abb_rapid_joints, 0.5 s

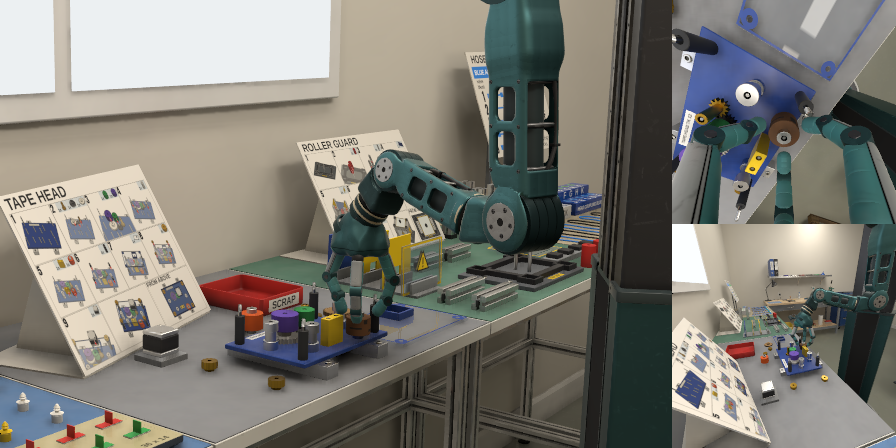R joints 48 -12 117 11 -66 163, 287 -203 928, 0 0 -100, -84 54 0, 48, tips 0 -33 153, 28 16 152, -28 16 152. Torso joints 835. Base. Camera 201 1552 1401, 7 -98 -19, -100 -8 3
MoveAbsJ [48.3,-12.5,116.9,11.1,-66.1,163.2], vmax, fine, tool0;
g_MoveTo 48.4;
Set_thumb [0.0,-32.8,152.6];
Set_index [28.3,16.4,152.3];
Set_middle [-27.7,16.0,152.5];
Set_torso [834.8];
Set_base [0.0,0.0,0.0];

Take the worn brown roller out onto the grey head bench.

MoveAbsJ [48.3,-12.8,114.9,11.3,-63.8,162.6], vmax, fine, tool0;
g_MoveTo 46.0;
Set_thumb [0.0,-29.9,152.6];
Set_index [26.4,15.0,152.3];
Set_middle [-25.3,14.7,152.5];
